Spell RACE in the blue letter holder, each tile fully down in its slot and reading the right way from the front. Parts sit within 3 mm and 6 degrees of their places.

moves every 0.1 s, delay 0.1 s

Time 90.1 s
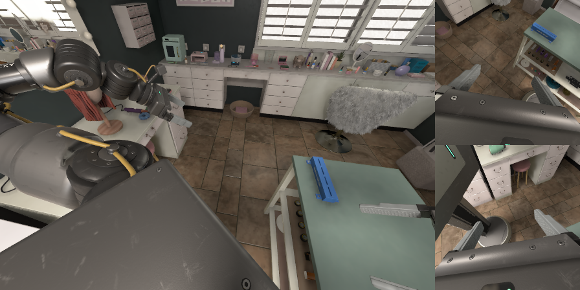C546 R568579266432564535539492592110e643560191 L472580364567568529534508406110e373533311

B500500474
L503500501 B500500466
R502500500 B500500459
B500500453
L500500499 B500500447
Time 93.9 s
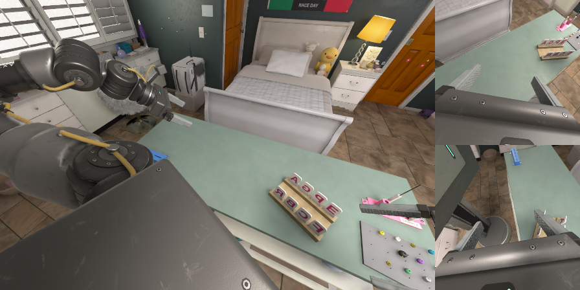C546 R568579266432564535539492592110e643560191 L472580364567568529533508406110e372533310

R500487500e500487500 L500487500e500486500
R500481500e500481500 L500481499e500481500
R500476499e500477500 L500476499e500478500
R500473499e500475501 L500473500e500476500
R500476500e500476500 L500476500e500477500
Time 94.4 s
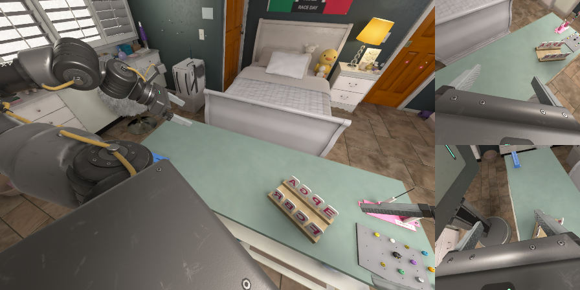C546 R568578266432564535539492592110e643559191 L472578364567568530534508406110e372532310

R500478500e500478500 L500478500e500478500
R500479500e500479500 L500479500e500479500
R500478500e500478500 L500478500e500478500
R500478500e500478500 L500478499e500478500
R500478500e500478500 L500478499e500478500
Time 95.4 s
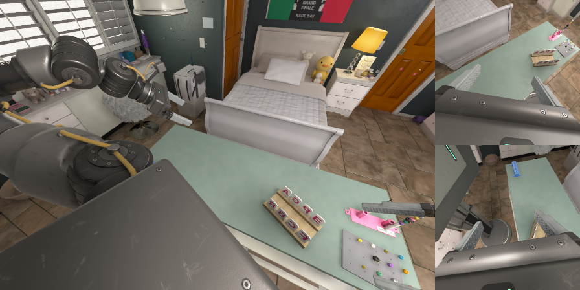C546 R567578266432564535539492592110e642558191 L472579364567568529534508406110e372532310

hold
hold
hold
hold
hold
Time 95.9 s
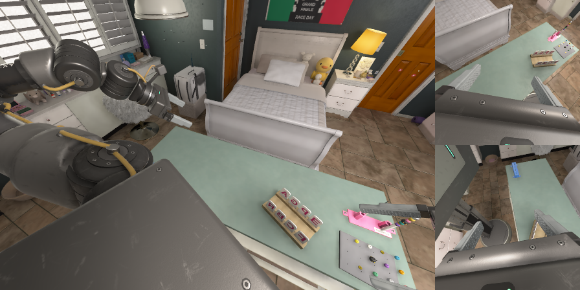C546 R567579266432564535540492592110e642560191 L472580364567568529533507406110e372533310

L505503500500500500460
L513507500500501501460e506497516
L524513499500505502460e516480526
L534519499501509504460e525474539
L542525497501512505460e532494555
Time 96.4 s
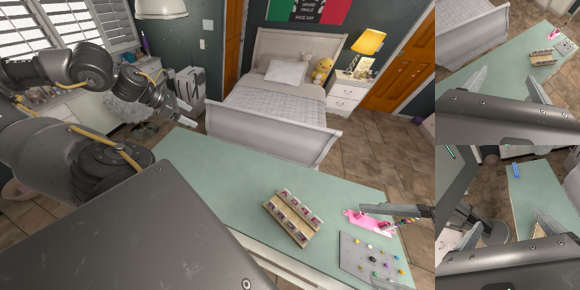C546 R568579266432564535540492592110e643560191 L482585364567570525526509404069e379527322

L546528496501513505461
L547529497501514506500
R499500500 L546530496501514506500
L545530495501514506500
L545530493501513506500
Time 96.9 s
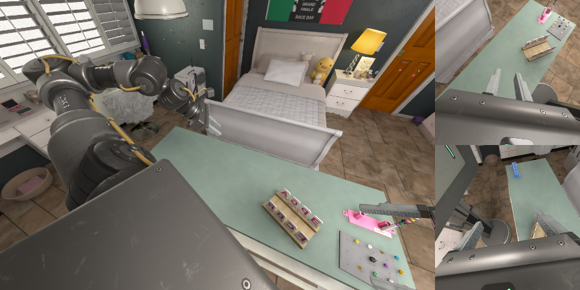C546 R568580266432564535540492592110e643560191 L507602362563577509499512401030e402551356

L546530491501513506500e567561538
L546530490502514507500e565538530
L545530489502514507500e562522523
L543531488501514506500e556512517
L541533486501514506500e555510512
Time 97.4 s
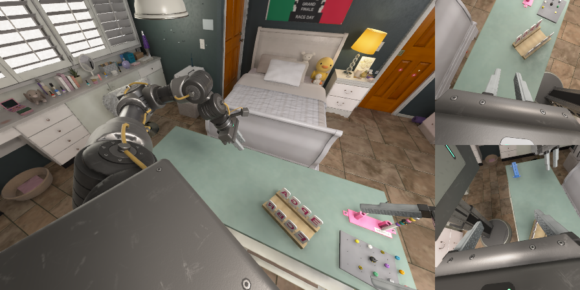C546 R567579266432564535540492592110e642560191 L531618357554584495472512405030e435571371

L539533484502514506500e554508509
L538534481501514506500e554508505
L536534479501514506500e553512501
L532535474501513506500e551517496
L528536470501513506500e550511494
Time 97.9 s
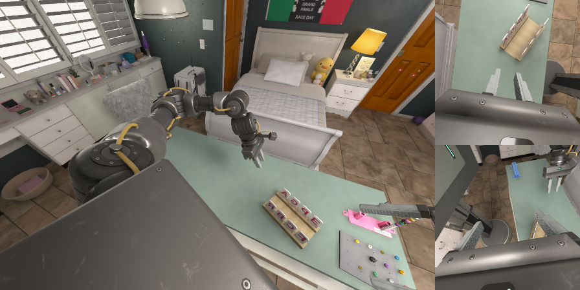C546 R567579266432564535540492592110e642560191 L551638346541590484447509416030e465577373

L524536467501514506500e547509492
L521536466502514506500
L520538465502514506500
L519538467501513506500
L516538472501512505500
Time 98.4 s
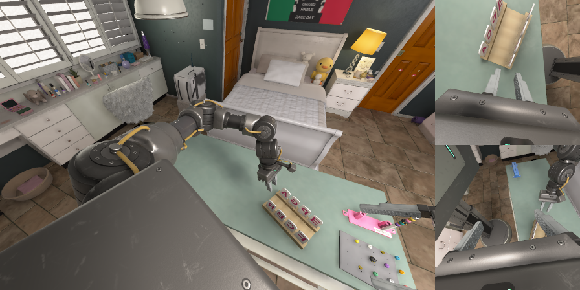C546 R567579266432564535540492592110e642560191 L563658328525594477426503433030e490585366

L512535478501510504500
L507525487500506502500
L502516494500503501500
L500508498
L500502500
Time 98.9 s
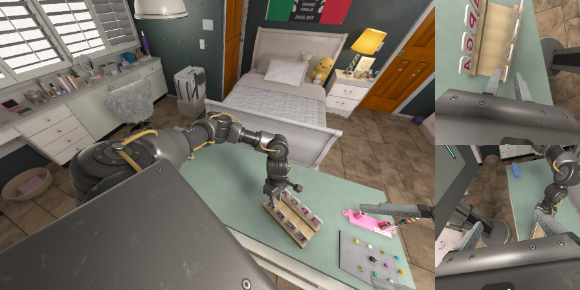C546 R567579266432564535539492592110e642560191 L567671321518595475419500441030e499591359

hold
hold
hold
L500506501
L499513502
L499520502
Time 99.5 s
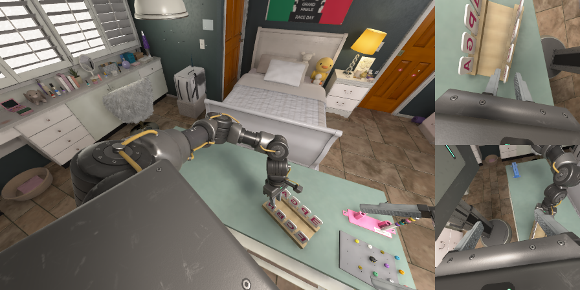C546 R567579266432564535540492592110e642560191 L567672322518595475419500441030e499592359

L500524501
L500522500
L500517500500499500470
L499511500
L500506500
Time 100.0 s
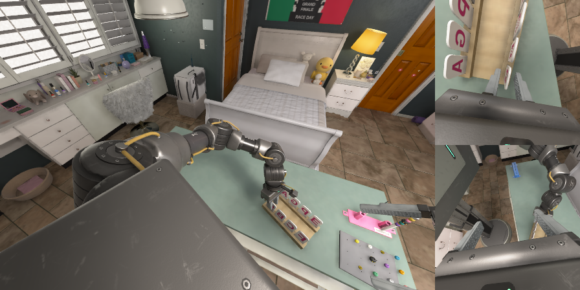C546 R567579266432564535540492592110e642560191 L566683322518595475420500440029e499597356

hold
hold
hold
L499493500
L499485500
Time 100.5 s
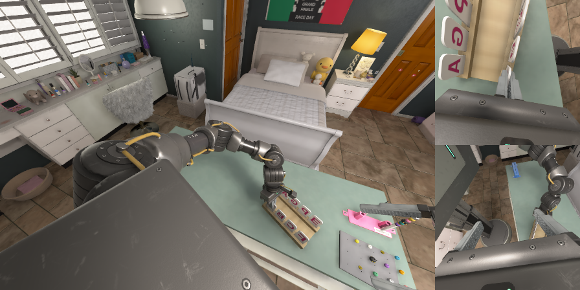C546 R567579266432564535540492592110e642560191 L567684322518595475420500440003e499597356

L500473500500498500500
L500463500500495500500
L499459502500489500500
L497461505500484500500
L489468511500481500500
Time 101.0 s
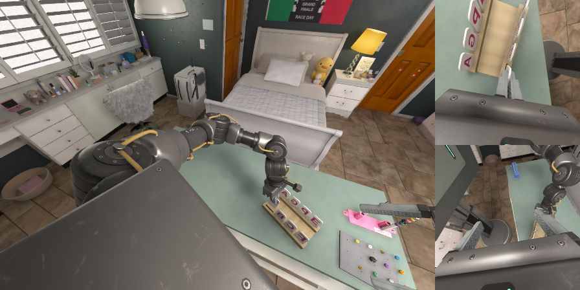C546 R567579266432564535539492592110e642560191 L566666323521595478428500431003e496589362

L481475517500481500500e477481517
L475484522499481500500e470482518
L472491525499481500500
L470496525500481500500
L470499524500481500500
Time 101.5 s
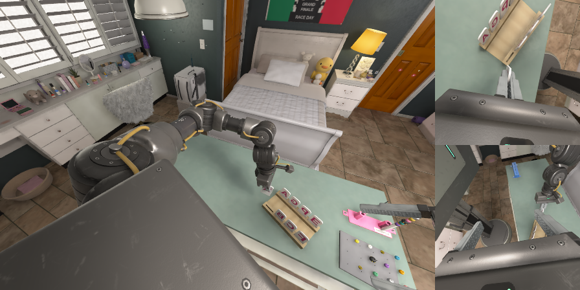C546 R567579266432564535539492592110e642560191 L554656333528595487457500410003e479583370

L469502524500481500500
L469502524500481500500
L468501524500481500500
L468501523500481500500
L467502522500480500500
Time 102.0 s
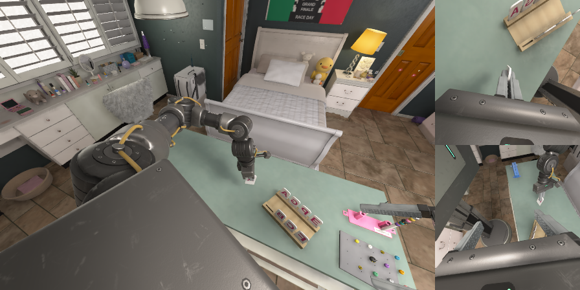C546 R567579266432564535539492592110e642560191 L537657346531595497491500400003e459582372

L467502522500480501500
L467501522500481501500
L467501521500481500500
L466502520500481500500
L466501519500481500500
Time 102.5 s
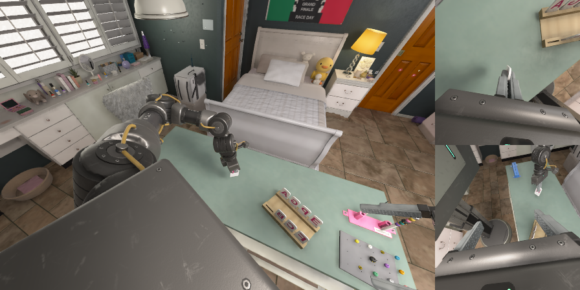C546 R567579266432564535539492592110e642560191 L519658358529595509528500404003e440578371

L465501519500481500500
L465501519500481500500
L464502518500481500500
L465502518500481500500
L464501517500481500500
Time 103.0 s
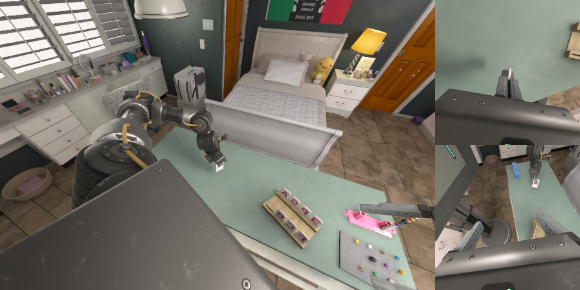C546 R567579266432564535539492592110e642560191 L500659368524595518560500420003e424573367

L463501517501481500500
L462501516501481500500
L463501515500481500500
L463501514500481500500
L462502514500481500500
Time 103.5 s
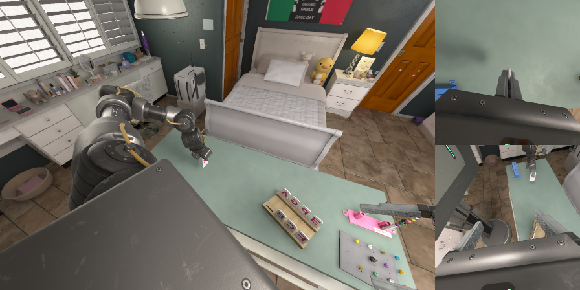C546 R567579266432564535539492592110e643560191 L478659378515595527587500450003e411566362

L462501513500481500500
L462501512500481500500
L462501512500480500500
L461502511500480500500
L461502510500481501500
